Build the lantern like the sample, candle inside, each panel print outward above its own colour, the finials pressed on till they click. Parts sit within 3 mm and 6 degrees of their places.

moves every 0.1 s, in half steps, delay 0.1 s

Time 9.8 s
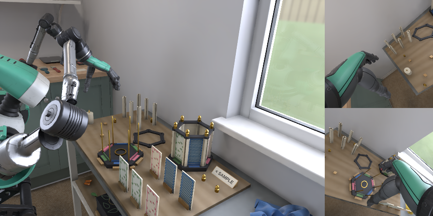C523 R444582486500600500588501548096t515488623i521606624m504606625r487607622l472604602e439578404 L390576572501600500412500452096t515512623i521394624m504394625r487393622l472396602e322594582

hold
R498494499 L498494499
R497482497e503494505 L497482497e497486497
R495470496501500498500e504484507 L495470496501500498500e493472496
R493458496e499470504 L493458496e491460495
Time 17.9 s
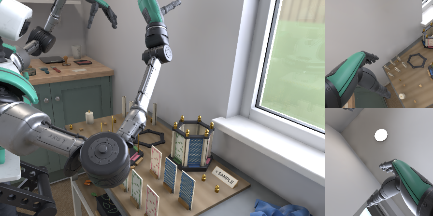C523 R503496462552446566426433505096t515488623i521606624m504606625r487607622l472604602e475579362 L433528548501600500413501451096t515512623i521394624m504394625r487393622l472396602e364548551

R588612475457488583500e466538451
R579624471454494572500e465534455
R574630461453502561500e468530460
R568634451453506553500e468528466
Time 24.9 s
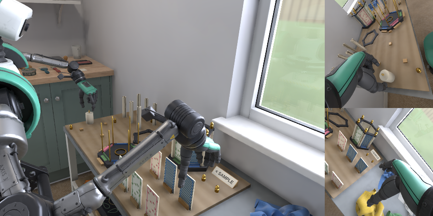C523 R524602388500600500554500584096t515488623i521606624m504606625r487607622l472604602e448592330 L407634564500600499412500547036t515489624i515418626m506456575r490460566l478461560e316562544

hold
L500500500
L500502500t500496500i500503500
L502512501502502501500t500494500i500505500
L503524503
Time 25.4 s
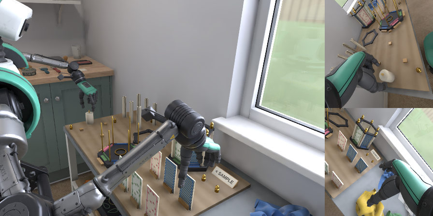C523 R524601388500600500554500584096t515488623i521606624m504606625r487607622l472604602e448592330 L407635564500600500412500547033t515486625i515421626m506456575r490460566l478461560e317562544

L505536506502502499500t500496500i500505500
L505542506502500499500t500496500i500505500
L501536502502500499500t500496500i500505500
L500522500t500496500i500505500
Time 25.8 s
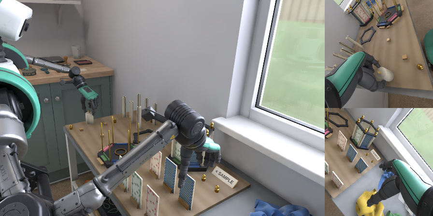C523 R524602388500600500554500584096t515488623i521606624m504606625r487607622l472604602e448592330 L408643565500600501412500548025t515481625i515426626m506456575r490460566l478461560e319564545

L500508500t500496500i500505500
L500502500t500499500i500501500
Lt501493499i501507499m500500499r500500499l501500499
Lt501486497i501513497m500500497r500500497l501500497
Lt502482496i502518496
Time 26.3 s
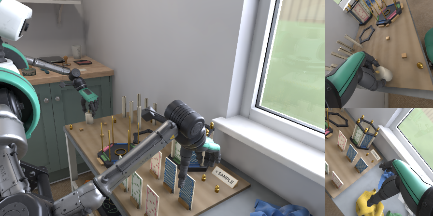C523 R524602388500600500554500584096t515488623i521606624m504606625r487607622l472604602e448592330 L408644565500600502412500548022t515479625i516428626m506456574r490460566l479461559e319564545

Lt501483496m500500497r500500497
Lt501482496i502518495m500500497r500500497l501500497
L500498500m500500497r500500497
L501494498m500500497r500500497
L503480497m500500497r500500497l500500498
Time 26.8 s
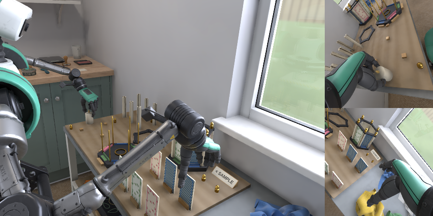C523 R524602388500600500554500584096t515488623i521606624m504606625r487607622l472604602e448592330 L408644565500600502412500548021t515478624i515429625m506456570r490460561l479461555e319564545

L507468490
L518454474500498500500m500500497r500499497l500500498
L529444456500496500500
L542440439500496500500m500500497l500499499
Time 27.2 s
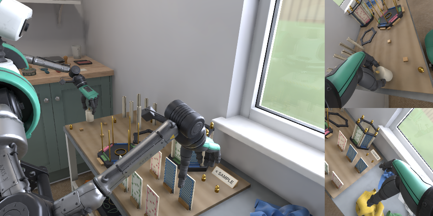C523 R524601388500600500554500584096t515488623i521606624m504606625r487607622l472604602e448592330 L411636561500600502412500547021t515478624i515430625m506456566r491460558l479461553e318563545

L550442427500494500500
L554444422498494499500m500499498r499499499l500499499
L554444420498494499500
L554444420498494499500
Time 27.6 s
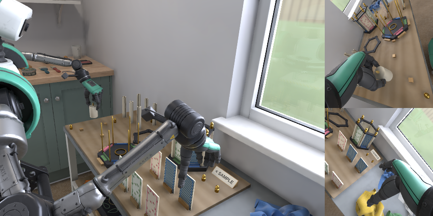C523 R524602388500600500554500584096t515488623i521606624m504606625r487607622l472604602e448592330 L421624546500600501410500544021t515478624i515430625m506455563r490459557l479460552e321563546

L554444420498494499500r500498499l500499499
L554444420498494499500
L555444418500494500500
L555444418500494500500e573514521
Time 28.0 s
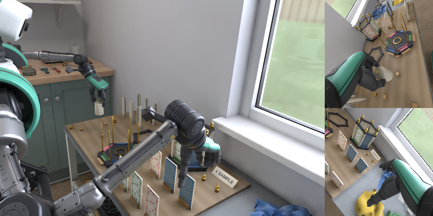C523 R524601388500600500554500584096t515488623i521606624m504606625r487607622l472604602e448592330 L431614531500600501408500540021t515478624i515430625m506455563r490458556l478459551e327566549

L556444420498494499500e584508518
L556448420498494499500
L555456418500492500500
L555472416500492500500
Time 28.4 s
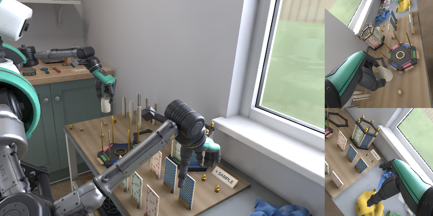C523 R524601388500600500554500584096t515488623i521606624m504606625r487607622l472604602e448592330 L445602512500600500407500536021t515478624i515430625m506455563r490457556l478459551e350569553

L555490416498494499500
L549522425498496499500
L541550437501496498500e566518488
L531576451501496498500e545526488
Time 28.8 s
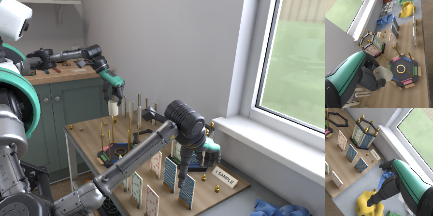C523 R524602388500600500554500584096t515488623i521606624m504606625r487607622l472604602e448592330 L456603496499600500405499532021t515478624i515430625m506455563r490457556l478459551e368572552

L523592463e531536488
L517596471498498499500e520540487
L512590479
L508574486
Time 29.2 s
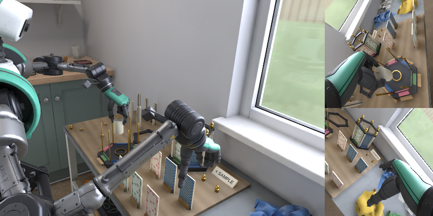C523 R524602388500600500554500584096t515488623i521606624m504606625r487607622l472604602e449592330 L461619489499600500405499530021t515478624i515430625m506455563r490457556l478459551e373578550

L502558492
L501538496
L500522500
hold
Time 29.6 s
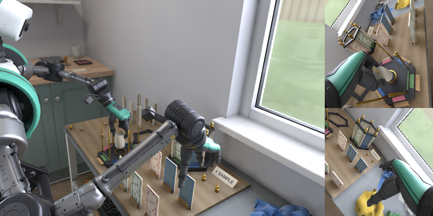C523 R524602388500600500554500584096t515488623i521606624m504606625r487607622l472604602e448592330 L463632487500600500405500530021t515478624i515430625m506455563r490457556l478459551e374584548

L498502501500498500500
hold
hold
L502504499
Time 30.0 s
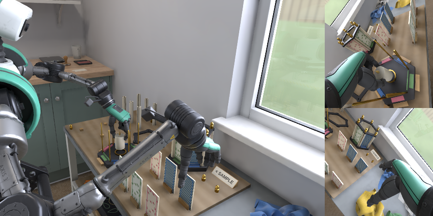C523 R524602388500600500554500584096t515488623i521606624m504606625r487607622l472604602e448592330 L462633487500600500404500529021t515478624i515430625m506455563r490457556l478459551e374584548

L502508499501500502500
L502514499
L502518499501500504500
L502520499
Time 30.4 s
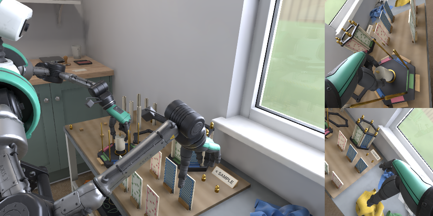C523 R524602388500600500554500584096t515488623i521606624m504606625r487607622l472604602e448592330 L463635487499600500404499529021t515478624i515430625m506455563r490457556l478459551e375585548

L502518499
L500514500
L498508499
hold
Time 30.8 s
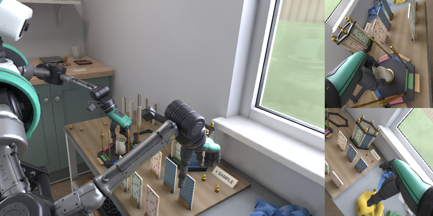C523 R524602388500600500554500584096t515488623i521606624m504606625r487607622l472604602e448592330 L463639487497600500404497529021t515478624i515430625m506455563r490457556l478459551e375587547

L500500500
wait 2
Lt501486497i502513497
Lt500495499i500504499
Lt500501500i500499500
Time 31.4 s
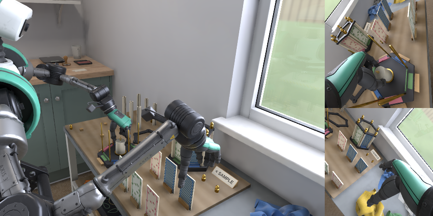C523 R524602388500600500554500584096t515488623i521606624m504606625r487607622l472604602e448592330 L463639487497600500404497529021t515478624i515430625m506455563r490457556l478459551e375587547

Lt500501500i500499500
Lt500502500i500499500
Lt500502500i500498500
Lt500505500i500494500m500501502r500501501l500501501
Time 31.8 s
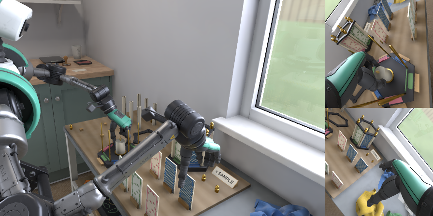C523 R524602388500600500554500584096t515488623i521606624m504606625r487607622l472604602e448592330 L463639487497600500404497529024t515481625i515427625m506455563r490457556l478459551e375587547

Lt500506500i500493500m500501505r500501502l501503503
Lm500502507r500502506l501502505
Lm500501507r500501504
Lm500500506l500500503
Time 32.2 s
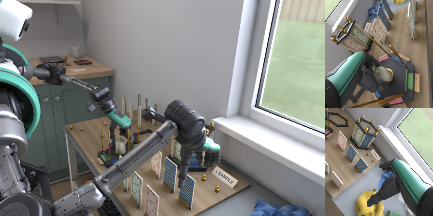C523 R524602388500600500554500584096t515488623i521606624m504606625r487607622l472604602e448592330 L463639487497600500404497529033t514486625i515421625m506456567r490459558l479461553e375587547

Lm500499504r500502503l500499503
Lr500502503
L500496500r500501503l500500503
L500490500m500500501r500500502
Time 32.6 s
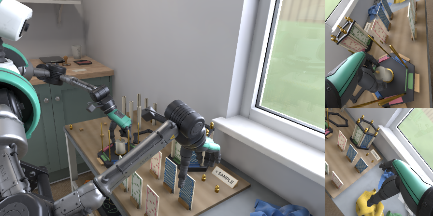C523 R524602388500600500554500584096t515488623i521606624m504606625r487607622l472604602e448592330 L463639487497600500404497529034t514487624i515420625m506456573r490461563l478460557e375587547

L500474500
L499458502r500499501
L500438506500502500500r500499501e502468509
L502422513
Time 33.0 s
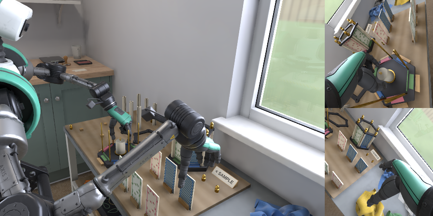C523 R524602388500600500554500584096t515488623i521606624m504606625r487607622l472604602e448592330 L463633487497600500404497529034t514487624i515420625m506456574r490460565l478461559e375583548

L506414531500504500500
L510418546500508500500
L514430567500510500500
L519446580500514500500
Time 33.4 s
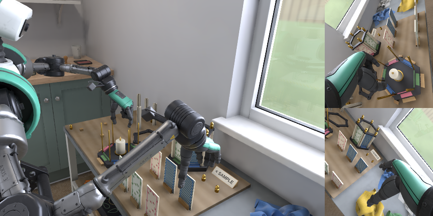C523 R524602388500600500554500584096t515488623i521606624m504606625r487607622l472604602e448592330 L464615494498600500406498533034t514487624i515420625m506456574r490460566l478461559e373576550

L520470595500516500500
L522488604501516498500
L521504608501516498500
L523510609501518498500
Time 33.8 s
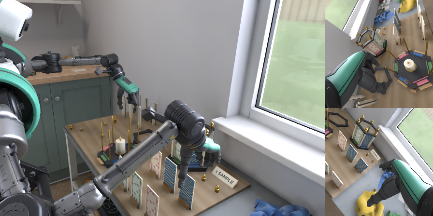C523 R524602388500600500554500584096t515488623i521606624m504606625r487607622l472604602e448592330 L468610512498600501409498542034t514487624i515420625m506456574r490460566l478461559e370575551

L523516609500518500500
L523514609501518498500e520500495
L521516606502518499500
L521518600502516499500
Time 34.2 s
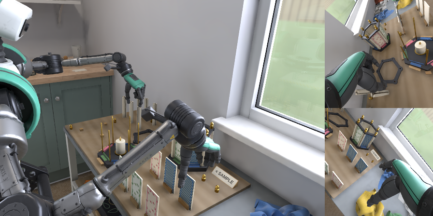C523 R524602388500600500554500584096t515488623i521606624m504606625r487607622l472604602e449592330 L473613537499600500416499555034t514487624i515420625m506456574r490460566l478461559e374576550

L517524580501514498500
L512528560501510498500
L505526535
L502520515
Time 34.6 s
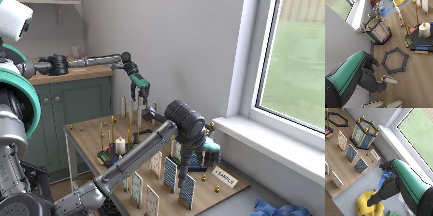C523 R524602388500600500554500584096t515488623i521606624m504606625r487607622l472604602e449592330 L476617552500600500421500562034t514487624i515420625m506456574r490460566l478461559e379577548

L501510504502500501500
hold
hold
hold
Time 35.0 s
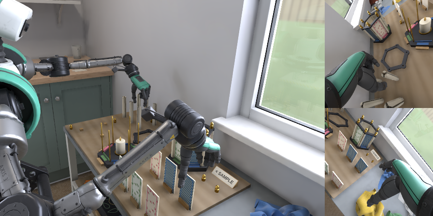C523 R524602388500600500554500584096t515488623i521606624m504606625r487607622l472604602e449592330 L476620554500600501422500562034t514487624i515420625m506456574r490460566l478461559e381578547

L497514497t501495500i500505500
L495530496500502500500
L495536496t500495500i500505500
L498528499t500496500i500505500
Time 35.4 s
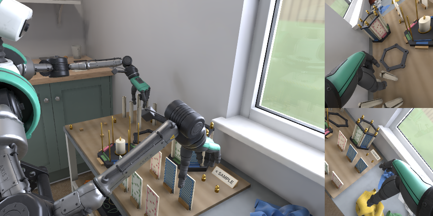C523 R524602388500600500554500584096t515488623i521606624m504606625r487607622l472604602e449592330 L476623553500600501422499563029t515484624i515424625m506456574r490460566l478461559e380579547

L498516499t500496500i500505500
Lt500496500i500505500
Lt500496500i500505500
Lt500495500i500505500
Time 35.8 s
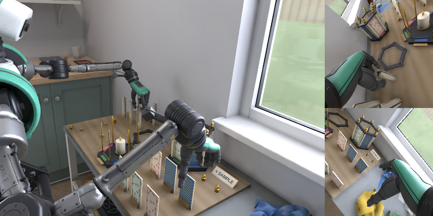C523 R524602388500600500554500584096t515488623i521606624m504606625r487607622l472604602e449592330 L476627553500600501422499563022t515480625i515429625m506456574r490460566l478461559e380581547

Lt500495500i500505500
Lt500495500i500505500
Lt500495500i500505500
Lt500495500i500505500
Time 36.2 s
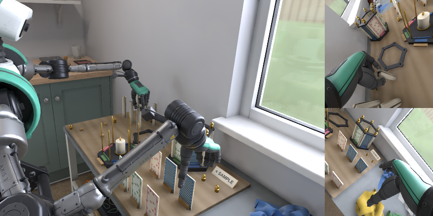C523 R524602388500600500554500584096t515488623i521606624m504606625r487607622l472604602e449592330 L476627553500600501422499563014t515474625i515434626m506456574r490460566l478461559e380581547

Lt500495500i501506500
Lt500499500i500502500
Lt500493498i501508498m500500499
Lt501486496i502514495m500500497r500500497l501500497
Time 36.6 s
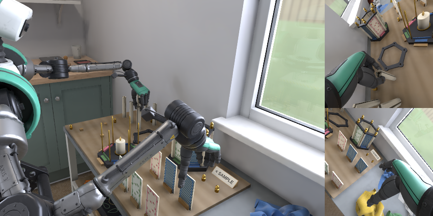C523 R524602388500600500554500584096t515488623i521606624m504606625r487607622l472604602e449592330 L476627553500600501422500563009t515471625i516438626m506456574r490460566l478461559e380581547

Lt502481494i503518493
Lm500500497
Lt502480493i503519493m500500497r500500497l501499498
Lm500500497l501499498
Ll502502500
